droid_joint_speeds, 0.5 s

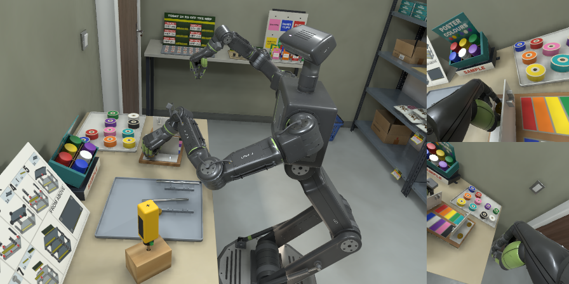R joints 97 72 -64 114 81 -91 40, 449 -326 1121, -1 1 -100, 100 1 -1, 0, tips 14 38 123, 19 49 125, 7 44 69, -10 41 61, -21 40 55. L joints 60 11 -62 87 19 -93 90, 584 13 890, 13 -21 -97, -87 -49 -1, 12, tips 15 -27 125, 15 -66 126, 7 -43 74, -10 -40 66, -21 -39 59. Torso joints 395. Base. Camera 303 1178 1652, 2 -87 -50, -99 -8 9

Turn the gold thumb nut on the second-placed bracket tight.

[0.00, 0.00, 0.00, 0.00, 0.00, 0.00, 0.00, 1.00, 0.002, 0.002, 0.000, 0.000, 0.000, 0.000, 0.000, 0.000, 0.000, 0.000, 0.000, 0.000, 0.000, 0.000, 0.000, 0.00, 0.00, 0.00, 0.00, 0.00, 0.00, 0.00, 1.00, 0.006, -0.063, -0.027, 0.011, 0.062, -0.029, 0.000, 0.000, -0.009, 0.000, -0.001, -0.010, 0.001, 0.000, -0.006, 0.000, 0.000, 0.000, 0.000]
